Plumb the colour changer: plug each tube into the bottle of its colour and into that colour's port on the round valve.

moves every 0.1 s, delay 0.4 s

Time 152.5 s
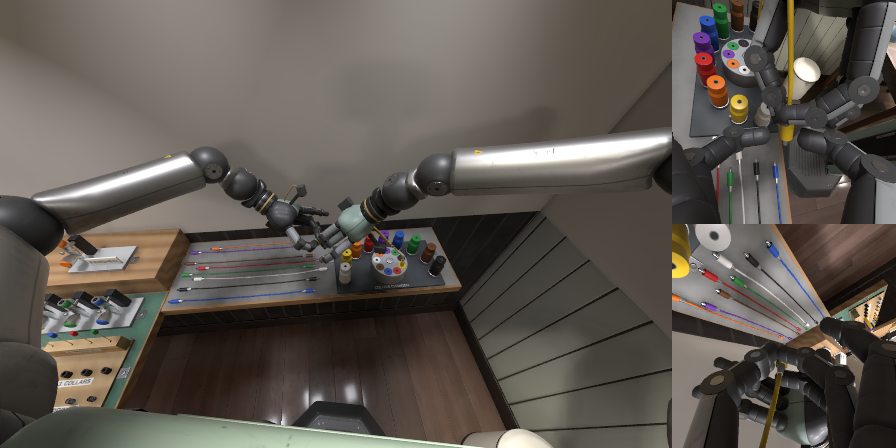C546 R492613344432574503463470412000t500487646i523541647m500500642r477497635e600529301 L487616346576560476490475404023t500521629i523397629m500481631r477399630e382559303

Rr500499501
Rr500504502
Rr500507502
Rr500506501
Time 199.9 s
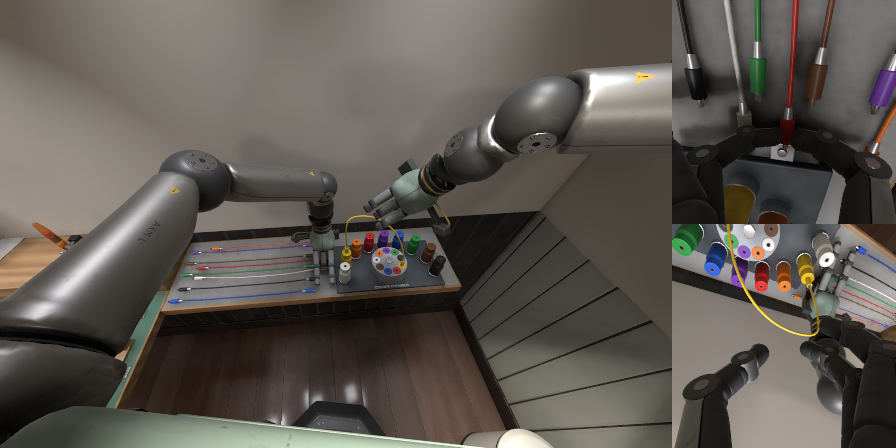C546 R529589349470585544417500444029t500476644i523541646m500523647r477542647e612507279 L488665364501599489492511599005t500514628i523399631m500491630r477400631e441554326

R496500499 Li500507504r500505503
R495500499 Li500507504r500503502
R494500498e493496503 L500497498i500507504r500503502
R494500498e493496503 L500492498i500507504r500505503
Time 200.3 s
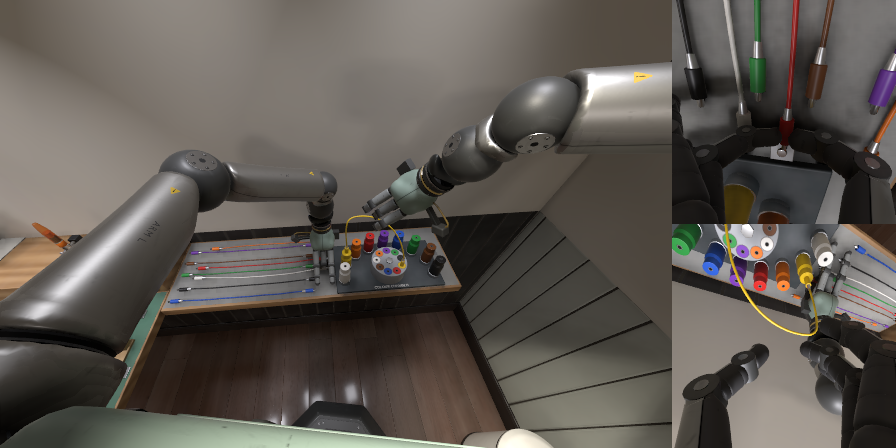C546 R528589349470585544417500444029t500476644i523541646m500523647r477542647e612507280 L488665364501599489492511599005t500513628i523407637m500491630r477406636e441554326

R494499498e494498504 L499485499i500506503r500503502
R493499498e494500506 L499478499
R492500498 L498469498500500496500
R492501498 L497459498501500491500i500502501m500526479
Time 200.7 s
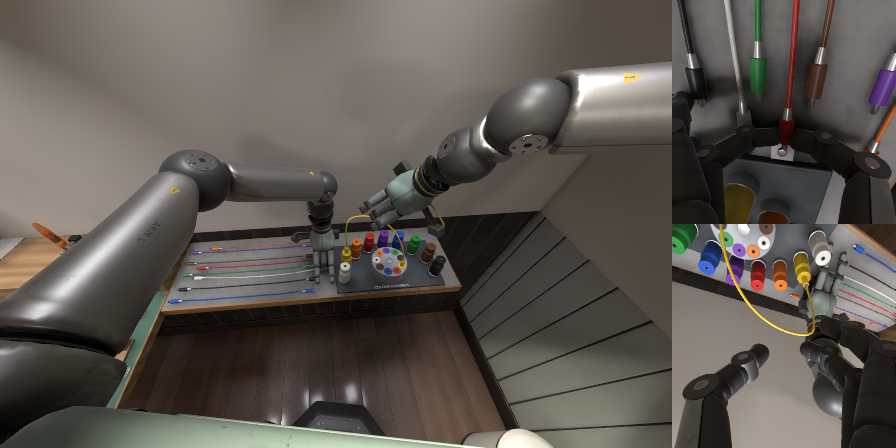C546 R526590349470585544417500444029t500476644i523541646m500523647r477542647e610506281 L488665364501599489492511599004t500513628i523414641m500491630r477411640e441554325

R491501498 L495448498501500485500
R490500498500500499500 L494440498501500481500
R490500498 L493436498502499478500
R490501497 L493436497502499478500e443485478
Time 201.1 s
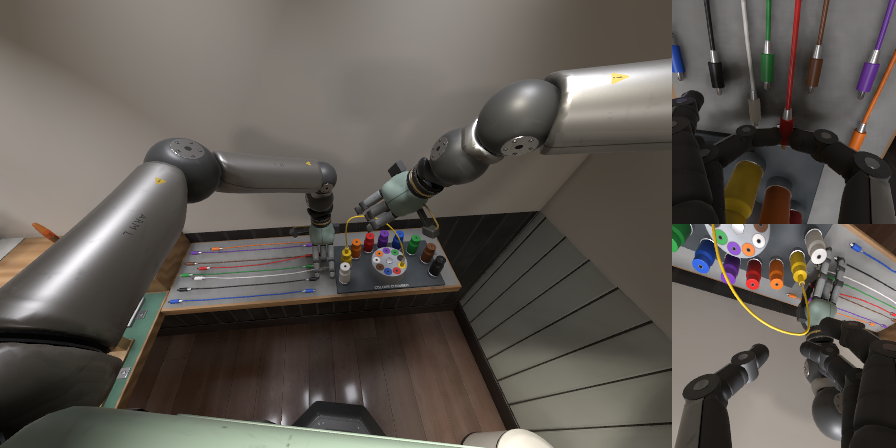C546 R524590348470585544417500444029t500476644i523541646m500523647r477542647e608505282 L488656364503599490492511599004t500513628i523421645m500491630r477414642e437548325

R490501497 L494437497502500479500e452488477
R490501498 L495438498501500479500e458493477
R490501499 L494438498501499479500
R489501499 L493439498502499480500
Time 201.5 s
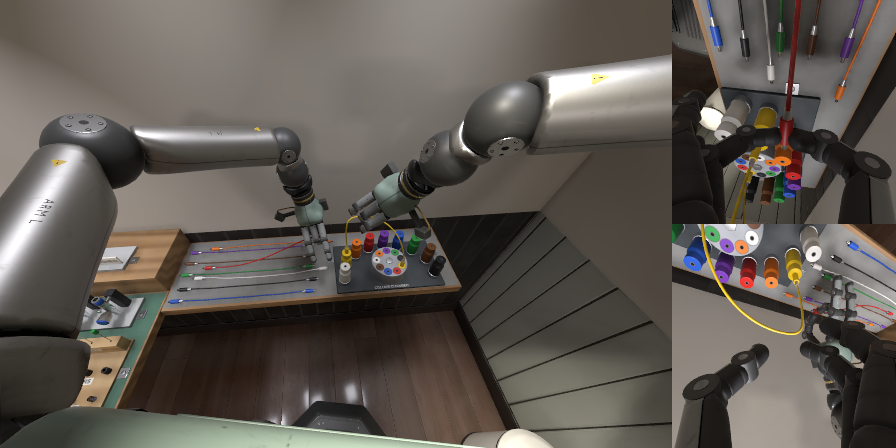C546 R520591348471585544417500444029t500476644i523541646m500523647r477542647e605505284 L487631364529595493494510599004t500513628i523422645m500491630r477414642e412538320

R488501498 L493444497502500480500
R488502497 L494448497502500480500
R488502497 L495454498502499481500
R487502498 L496458498502499481500
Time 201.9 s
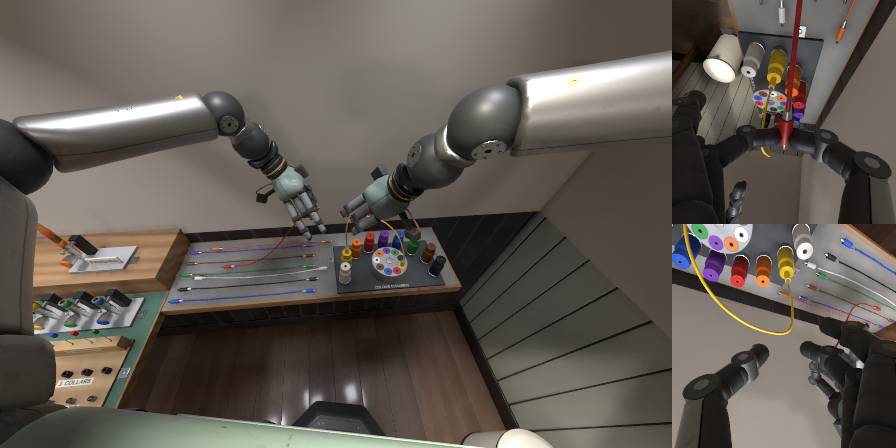C546 R515592347471585544417500444029t500476644i523541646m500523647r477542647e601504287 L485603364558582496495508600004t500513628i523422645m500491630r477414642e392535309

R487502498 L496464498502499482500
R487502498e486498506 L495470498502499483500
R487502498 L491477498502499483500
R486503498 L483485497503499483500
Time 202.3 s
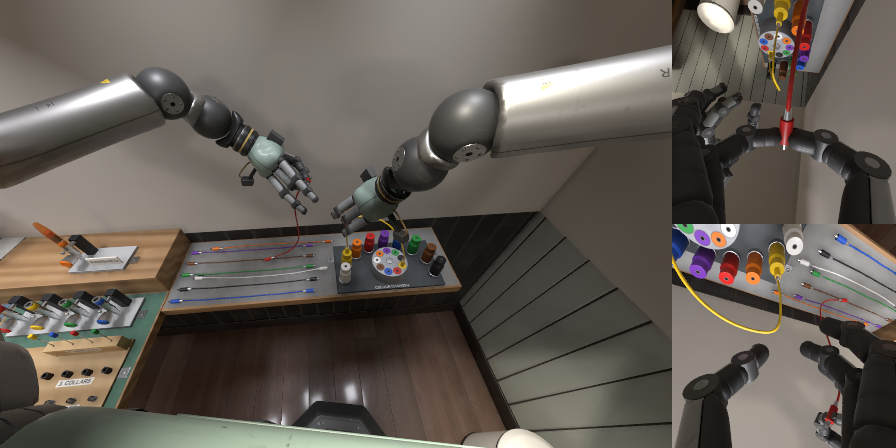C546 R510592347471585544417500444029t500476644i523541646m500523647r477542647e597504290 L482580363579562499496506600004t500513628i523422645m500491630r477414642e380538299

R480505499 L466492496503499484500t500484490m500527478r500499499e479518473
R473507501 L451495494502499485500e479513466
R465511503 L446496494502499486500
R459515505 L450494495502499487500t500484489r500502501
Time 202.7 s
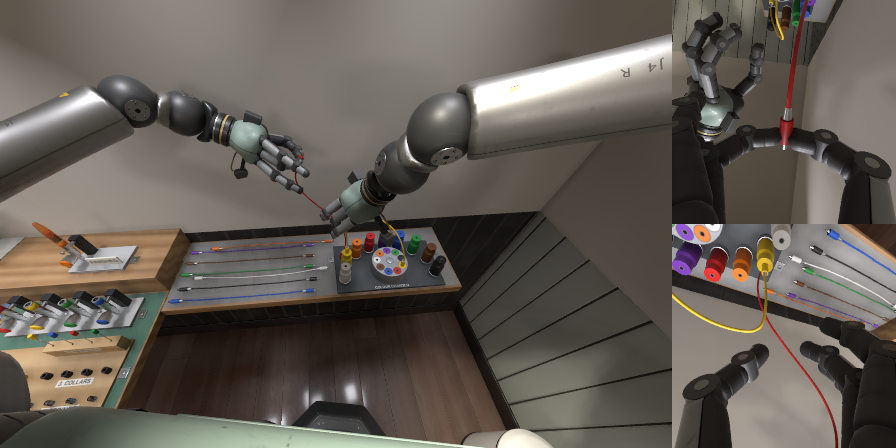C546 R505593347471585544417500444029t500476644i523541646m500523647r477542647e591503293 L480567363591542502496504600004t500513628i523422645m500491630r477414642e372545292

R458517506e456511517 L464488496501499489500
R460519506e456512514 L476481497501499490500r500504502
R466520504 L486475497501500492500
R471520502 L492471498501500495500
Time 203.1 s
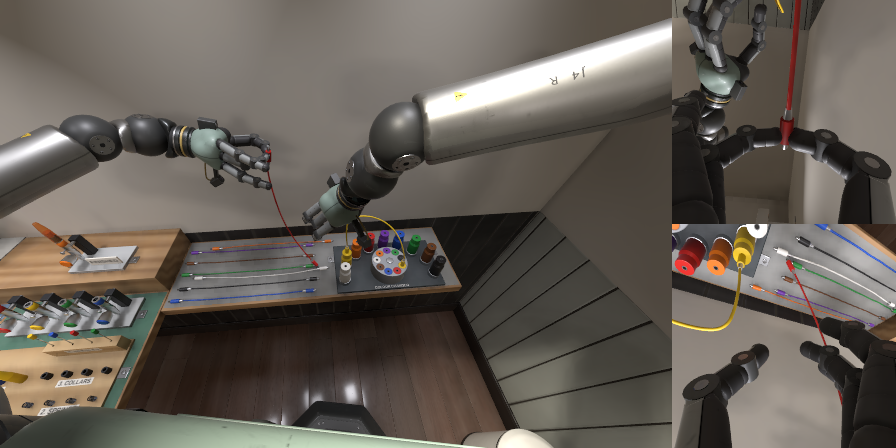C546 R492597348471585544417500444029t500476644i523541646m500523647r477542647e579504299 L460563362598518506494501600004t500513629i523422645m500491630r477414641e363551278

R473522502 L499469498501500497500r500503501
R474526501 L505468498
R476527500 L509469499
R480525501e473519505 L510470499r500503501
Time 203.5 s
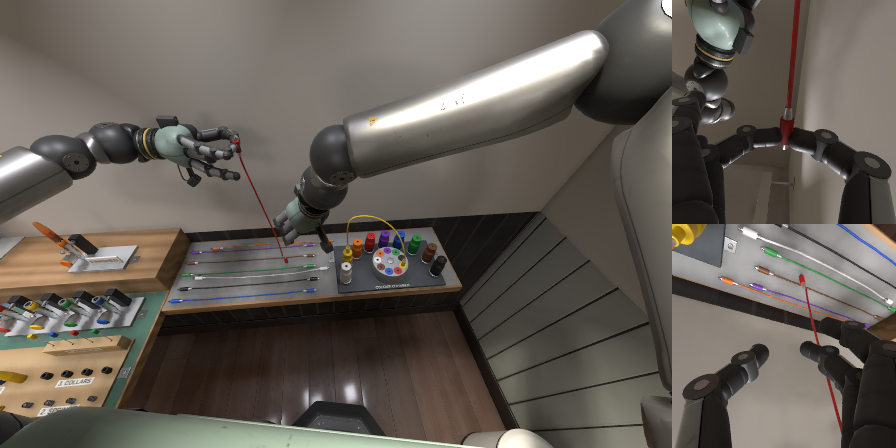C546 R475606350471585543417500444029t500476644i523541646m500523647r477542647e562510305 L448556361600503507493501600004t500513628i523422645m500491630r477417643e360554271

R486520500 L509476499
R491512499 L508483499
R496506499 L505491499
hold
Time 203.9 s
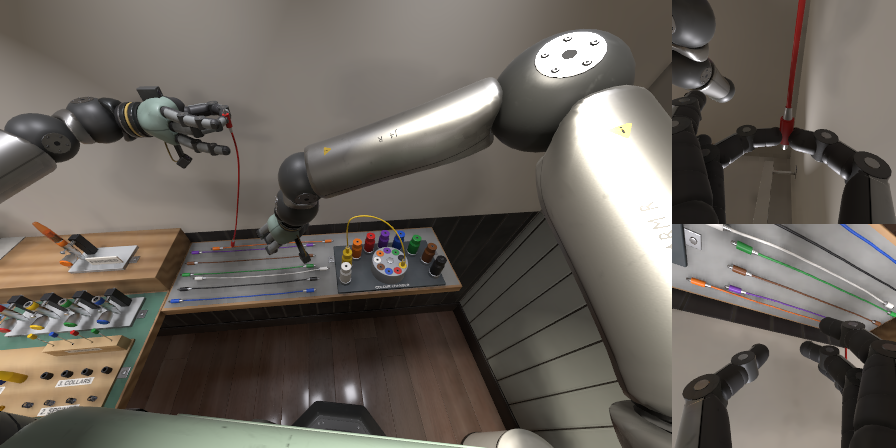C546 R463617352471585543417500444029t500476644i523541646m500523647r477542647e549519309 L449542361600500507493500600004t500513628i523422645m500491630r477420644e360552272

L501499498
hold
hold
hold
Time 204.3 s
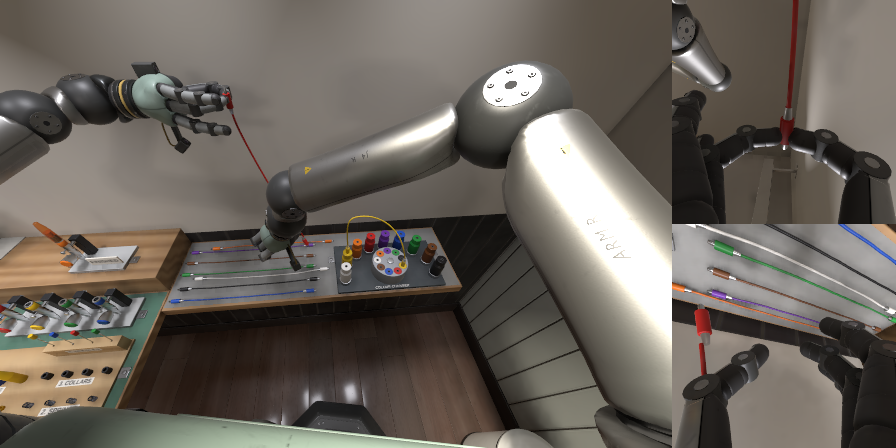C546 R458624352470585543417500444029t500476644i523541646m500523647r477542647e543523309 L451535361600500507493500600004t500513628i523422645m500491630r477422645e361551273

R502498498 L503499498
R503498498
L503499498
R502499499
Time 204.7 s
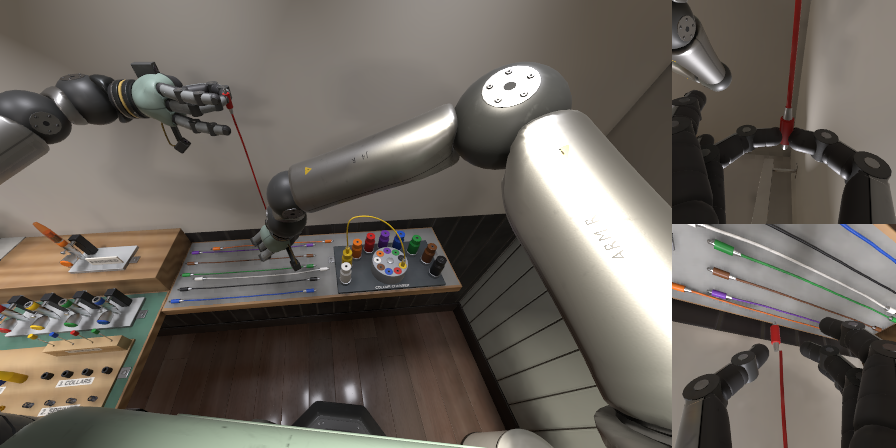C546 R458624352470585544417500444029t500476644i523541646m500523647r477542647e543523310 L451535361600500507493500600004t500513628i523422645m500491630r477422645e361551273

hold
hold
hold
hold
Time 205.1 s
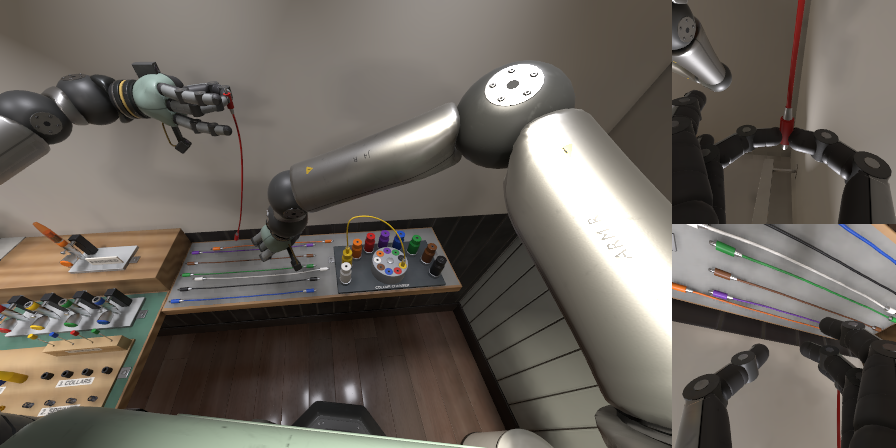C546 R458624352470585544417500444029t500476644i523541646m500523647r477542647e543523309 L452535361600500507493500600004t500513628i523422645m500491630r477422645e361551273

R501499499 Lt500484490m500527477
hold
hold
hold
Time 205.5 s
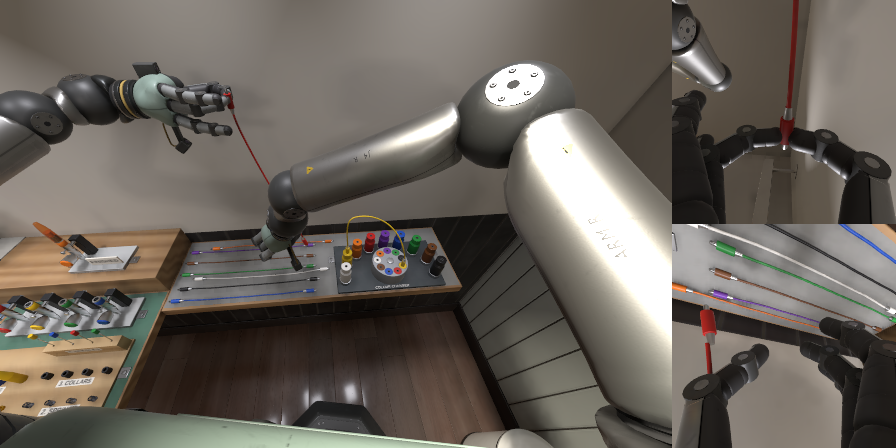C546 R458624352470585544417500444029t500476644i523541646m500523647r477542647e544523309 L452535361600500507493500600004t500513628i523422645m500491630r477422645e361551273

hold
hold
hold
hold
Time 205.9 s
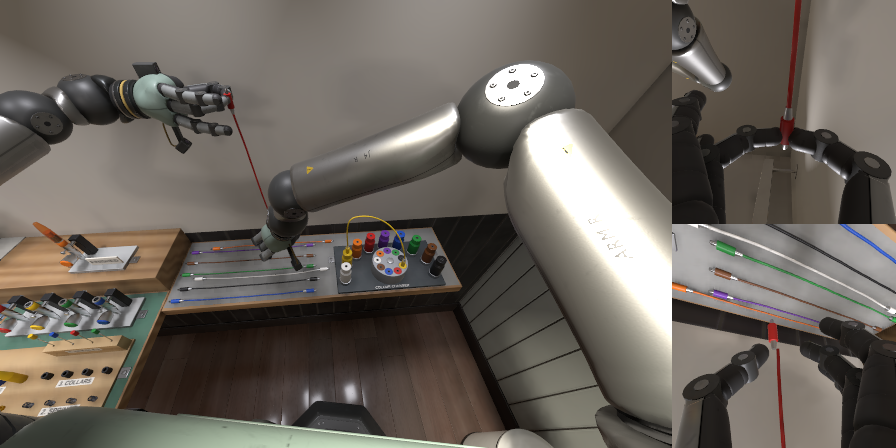C546 R458624352470585544417500444029t500476644i523541646m500523647r477542647e544523310 L452535361600500507493500600004t500513629i523422645m500491630r477422645e361551273

hold
hold
hold
hold
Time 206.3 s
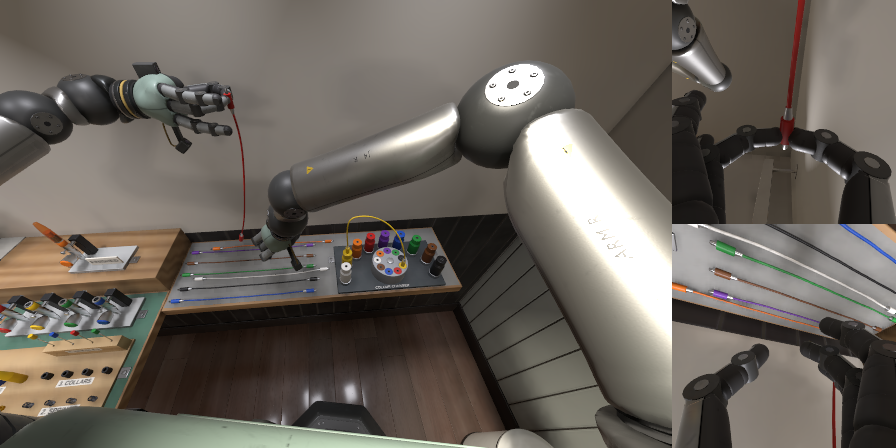C546 R458624352470585544417500444029t500476644i523541646m500523647r477542647e544523310 L452535361600500507493500600004t500513629i523422645m500491630r477422645e361551273

hold
hold
hold
hold
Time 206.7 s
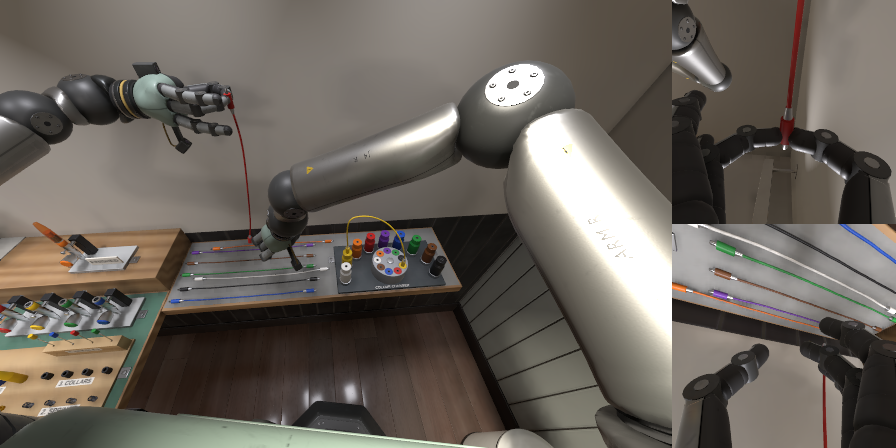C546 R458624352470585544417500444029t500476644i523541646m500523647r477542647e544523310 L452535361600500507493500600004t500513629i523422645m500491630r477422645e361551273

hold
hold
hold
hold
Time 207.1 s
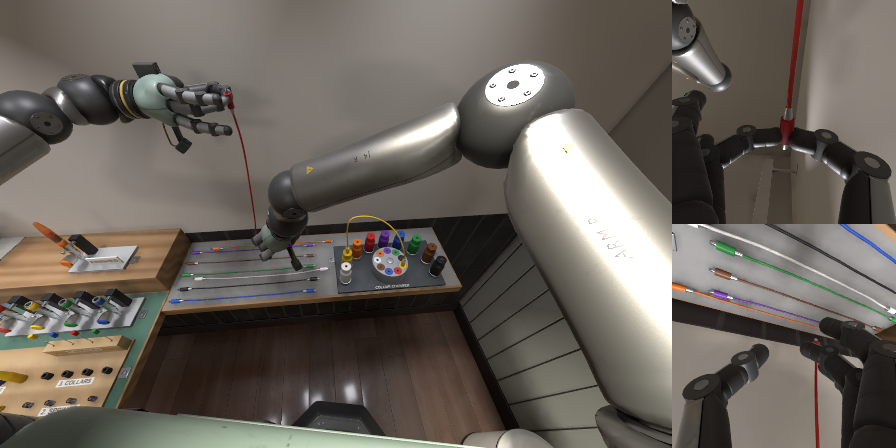C546 R458624352470585544417500444029t500476644i523541646m500523647r477542647e544523310 L452535361600500507493500600004t500513629i523422645m500491630r477422645e361551273

hold
hold
hold
hold
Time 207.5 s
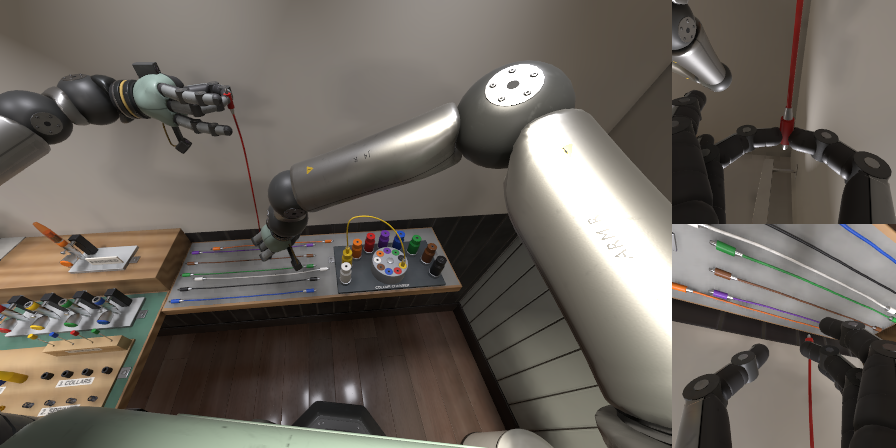C546 R458624352470585544417500444029t500476644i523541646m500523647r477542647e544523310 L452535361600500507493500600004t500513629i523422645m500491630r477422645e361551273

hold
hold
hold
hold
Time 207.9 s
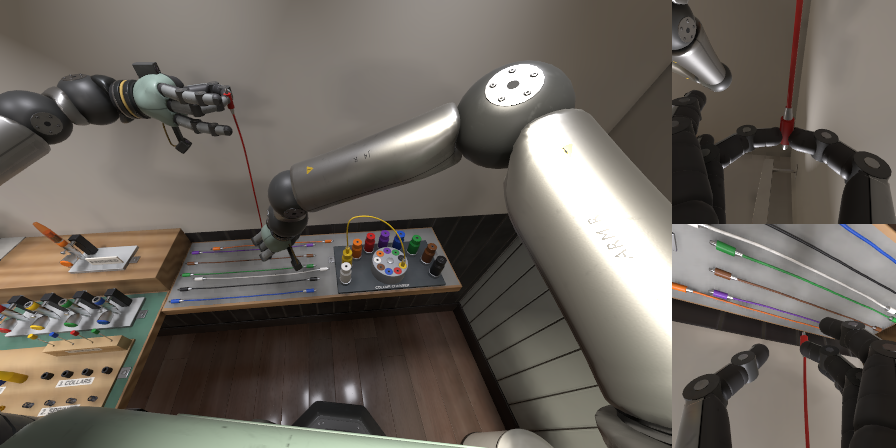C546 R458624352470585544417500444029t500476644i523541646m500523647r477542647e544523310 L452535361600500507493500600004t500513629i523422645m500491630r477422645e361551273

Lm500527476
hold
hold
hold
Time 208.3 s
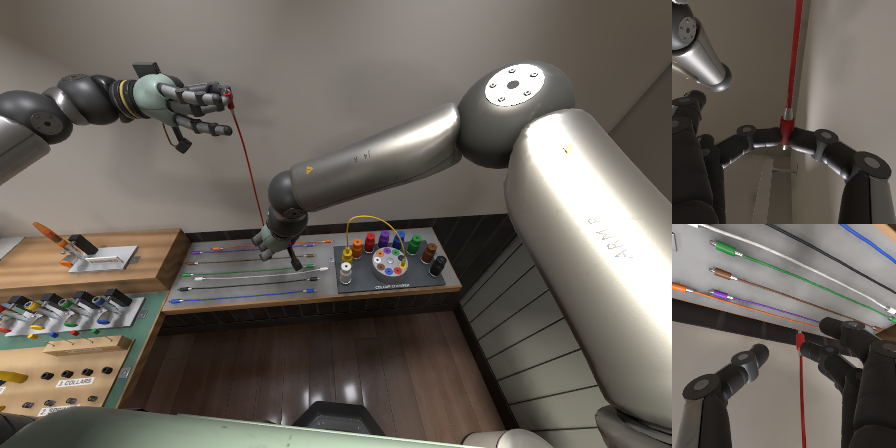C546 R458624352470585544417500444029t500476644i523541646m500523647r477542647e544523310 L452535361600500507493500600004t500513629i523422645m500491630r477422645e361551273

hold
hold
hold
hold
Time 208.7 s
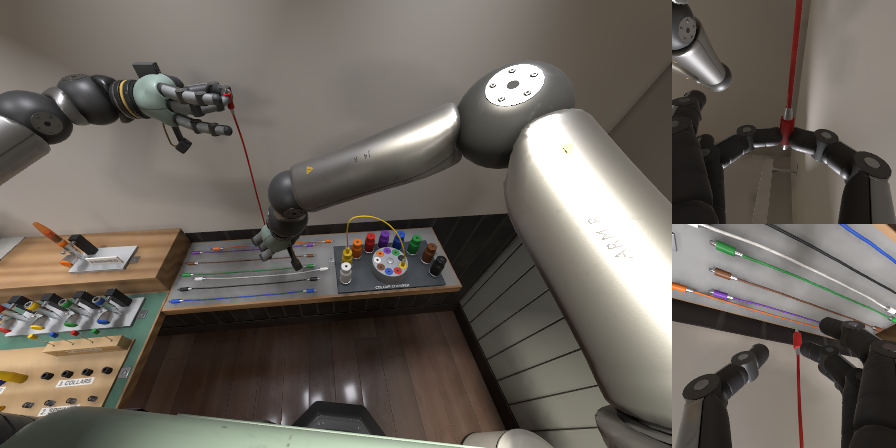C546 R458624352470585544417500444029t500476644i523541646m500523647r477542647e544523310 L452535361600500507493500600004t500513629i523422645m500491630r477422645e361551273

hold
hold
hold
hold
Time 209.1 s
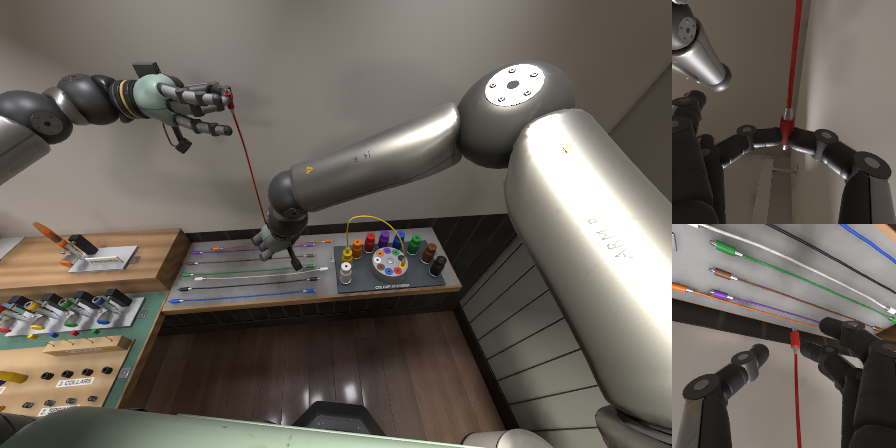C546 R458624352470585544417500444029t500476644i523541646m500523647r477542647e544523310 L452535361600500507493500600004t500513629i523422645m500491630r477422645e361551273

hold
hold
hold
hold
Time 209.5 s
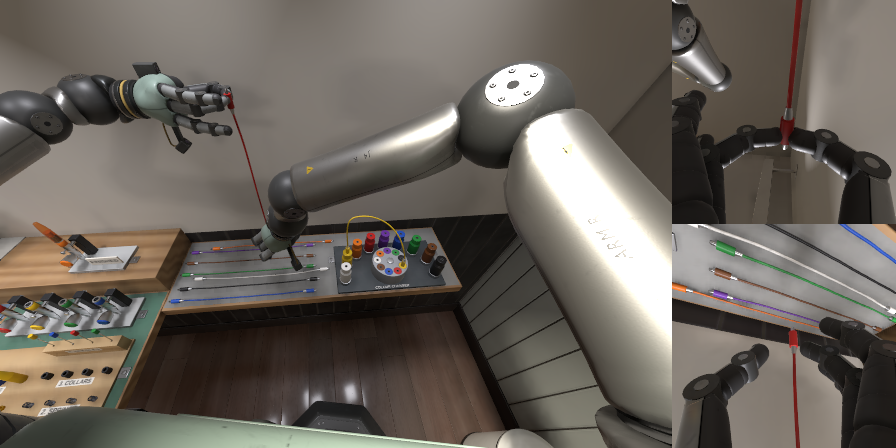C546 R458624352470585544417500444029t500476644i523541646m500523647r477542647e544523310 L452535361600500507493500600004t500513629i523422645m500491630r477422645e361551273

hold
hold
hold
hold
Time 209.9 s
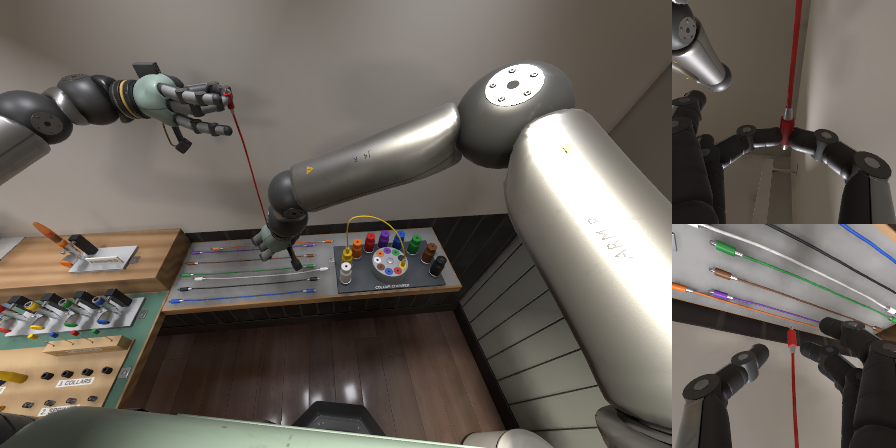C546 R458624352470585544417500444029t500476644i523541646m500523647r477542647e544523310 L452535361600500507493500600004t500513629i523422645m500491630r477422645e361551273

hold
hold
R496503504
R491506509499500499500
R487508512498500499500e487519503
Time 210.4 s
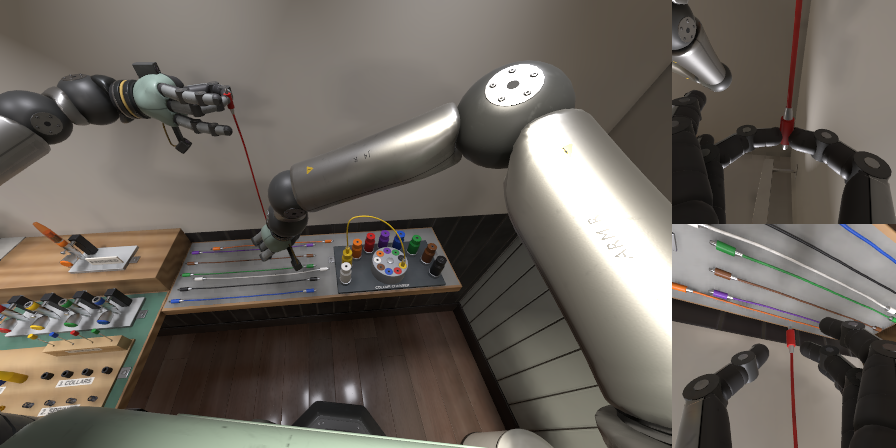C546 R458624352470585544417500444029t500476644i523541646m500523647r477542647e544523310 L452535361600500507493500600004t500513629i523422645m500491630r477422645e361551273

R486509513498500500500e489523504
R489508511498500500500e490521503
R492506508e491518502
R496503505e495515502
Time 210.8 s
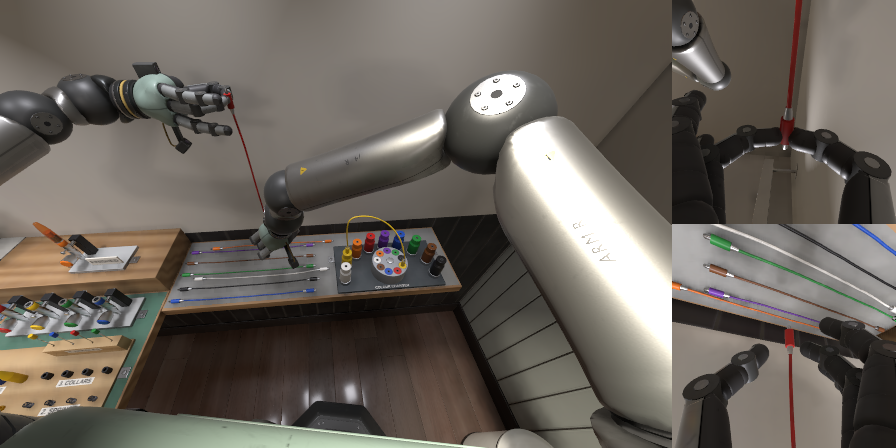C546 R455626355471586543417500444029t500476644i523541646m500523647r477542647e541525310 L452535361600500507493500600004t500513629i523422645m500491630r477422645e361551274

R498501503e498512502
R500500501
hold
hold
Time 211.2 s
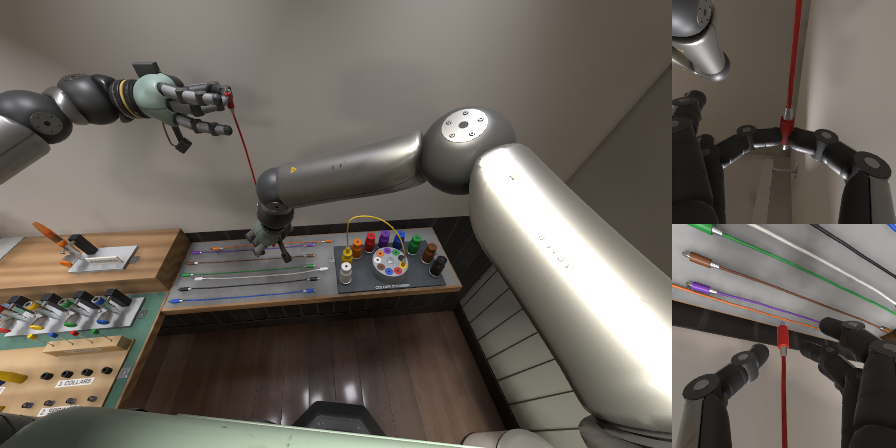C546 R451629360471587540417499444029t500476644i523541646m500523647r477542647e537533311 L452535361600500507493500600004t500513629i523422645m500491630r477422645e361551273

hold
hold
R501499499
hold
Lt500484491m500527475
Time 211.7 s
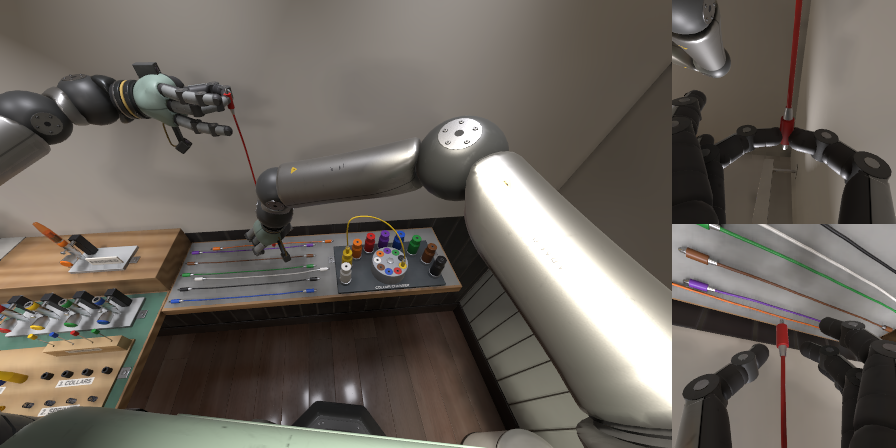C546 R450630361471587540417499444029t500476644i523541646m500523647r477542647e537536312 L452535361600500507493500600004t500513629i523422645m500491630r477422645e361551273

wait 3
R501499498
R503498496501500501500
R505497495503500502500
R505497496
hold
